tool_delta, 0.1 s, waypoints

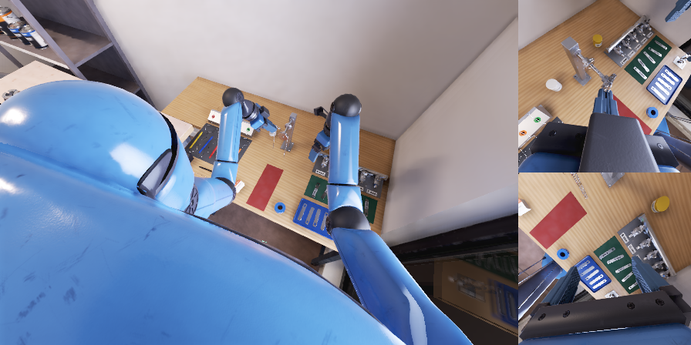R 242 596 437, 0 100 7, 79 -4 61, 94. L 58 610 564, 66 75 10, 14 0 -99, 1. Camera 876, 0 87 50, 100 0 0

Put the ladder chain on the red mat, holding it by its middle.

R500500500 L525512491508505491499
